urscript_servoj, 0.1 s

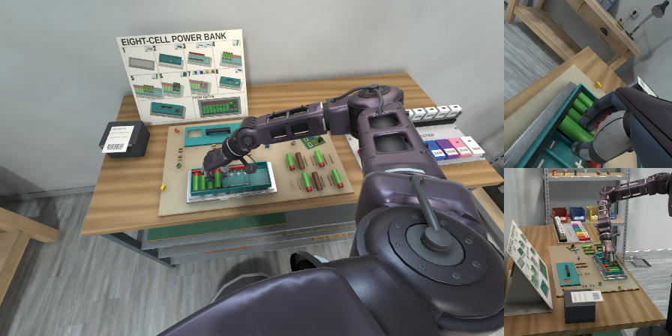R joints 71 50 -101 102 87 -29 -25, 457 -93 57, 3 5 -100, 34 94 5, 21, tips 12 22 105, 20 55 105, 5 56 106, -8 35 47, -18 35 43. Torso joints 705. Base. Camera 113 -35 613, 49 -25 -84, -46 -89 0
servoj([1.2325, 0.8676, -1.7660, 1.7729, 1.5271, -0.5108, -0.4283])
rq_move(190)
set_thumb([0.012, 0.022, 0.105])
set_index([0.020, 0.055, 0.105])
set_middle([0.005, 0.056, 0.106])
set_ring([-0.008, 0.035, 0.047])
set_little([-0.018, 0.035, 0.043])
set_torso([0.705])
set_base([0.000, 0.000, 0.0000])

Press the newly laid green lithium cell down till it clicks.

servoj([1.2550, 0.8705, -1.7647, 1.7859, 1.5243, -0.5423, -0.4058])
rq_move(185)
set_index([0.020, 0.057, 0.105])
set_ring([-0.008, 0.034, 0.047])
set_little([-0.018, 0.034, 0.044])
set_base([0.000, 0.000, -0.0001])
